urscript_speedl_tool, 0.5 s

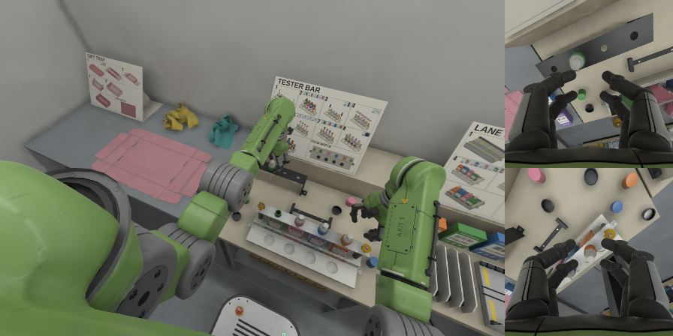R 346 621 252, 0 100 0, 39 0 -92, 37, tips 18 -26 147, 18 26 147, -18 26 146, -18 -26 147. L 82 663 526, 0 100 -1, 68 -1 -73, 37, tips 18 27 147, 18 -27 147, -18 -27 147, -18 26 147. Base. Camera 840, 0 80 60, 100 0 0

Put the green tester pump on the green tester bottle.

speedl(in_tool([-0.108, -0.048, -0.049, 0.00, 0.00, -1.42]), a=5) # right
rq_move(180) # right
set_thumb([0.000, 0.000, 0.000]) # right
set_index([0.000, 0.000, 0.000]) # right
set_middle([0.000, 0.000, 0.000]) # right
set_ring([0.000, 0.000, 0.000]) # right
speedl(in_tool([0.008, -0.037, 0.006, -0.01, 0.00, -0.22]), a=5) # left
rq_move(180) # left
set_thumb([0.000, 0.000, 0.000]) # left
set_index([0.000, 0.000, 0.000]) # left
set_middle([0.000, 0.000, 0.000]) # left
set_ring([0.000, 0.000, 0.000]) # left
set_base([0.000, 0.000, 0.000])
